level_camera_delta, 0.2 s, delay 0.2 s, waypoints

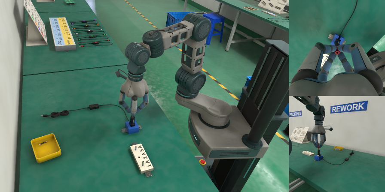R 8 623 760, 0 100 0, 100 0 6, 13, tips 0 -15 157, 17 0 157, 0 17 157, -15 0 157. Base. Camera 1543, 5 58 81, 100 -9 0

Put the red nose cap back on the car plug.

R500504500500500501487t500507497i491500496m500489494r509500495 B501500500
